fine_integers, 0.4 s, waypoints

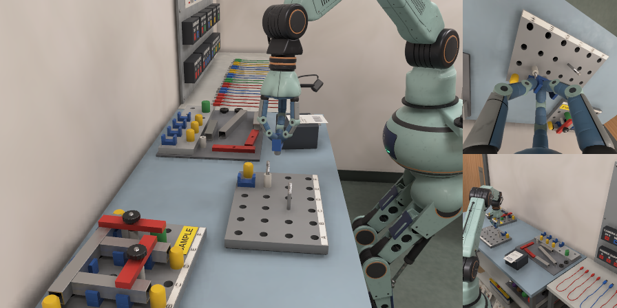R 430 469 1001, 1 16 -99, 13 98 16, 6, tips 0 -14 147, 7 6 145, -7 6 145. Base. Camera 433 1397 1370, 10 -91 -41, -99 -11 0
42993,46868,100056,2022,31228,2475,603,0,-1391,14665,713,649,14462,-702,638,14504,0,0,0

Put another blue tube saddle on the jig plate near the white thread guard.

40447,51613,94556,40,31323,2753,0,0,-688,14352,385,248,14244,-385,213,14273,-79,46,-3
